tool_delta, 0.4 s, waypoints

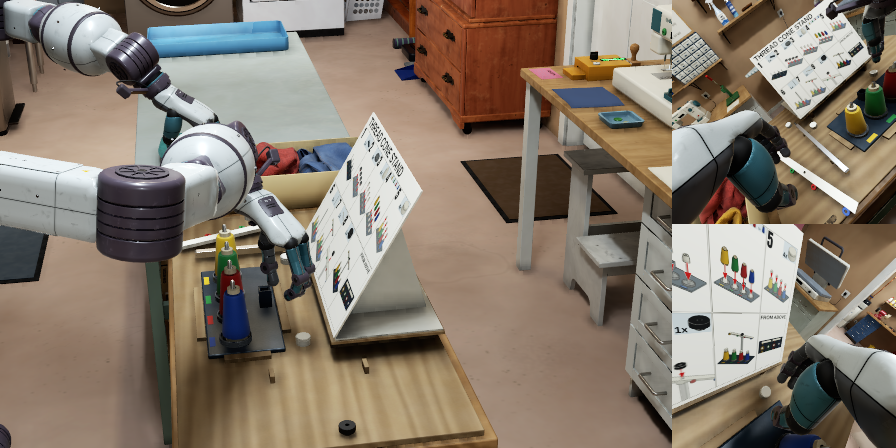R -108 847 1634, -1 100 0, 67 1 -74, 39, tips 21 29 153, 33 87 155, 9 88 154. L -308 781 2053, 1 100 1, -100 1 6, 46, tips 21 -25 153, 34 -91 155, 9 -91 155. Base. Camera 971, -1 41 91, 100 2 0

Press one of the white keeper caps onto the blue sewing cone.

R509529537500500552499t500500500i500500500m500500500 L500500500500500500499t500501500 B500500500
